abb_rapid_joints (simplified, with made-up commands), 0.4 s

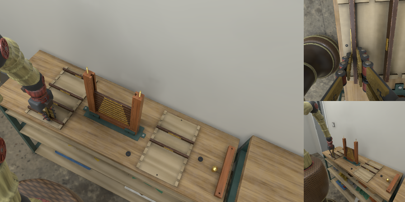R joints -36 22 45 90 -1 23 126, 446 301 31, 0 0 -100, 100 1 0, 10. Torso joints 249. Base. Camera 72 -278 1103, 54 15 -83, 42 -90 12
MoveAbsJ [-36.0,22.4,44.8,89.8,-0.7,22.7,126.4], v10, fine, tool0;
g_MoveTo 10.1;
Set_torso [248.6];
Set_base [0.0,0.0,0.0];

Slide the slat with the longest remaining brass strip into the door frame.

MoveAbsJ [-34.9,14.8,41.1,93.4,-0.5,30.3,125.1], v200, fine, tool0;
g_MoveTo 0.0;
Set_base [0.0,-0.1,0.0];
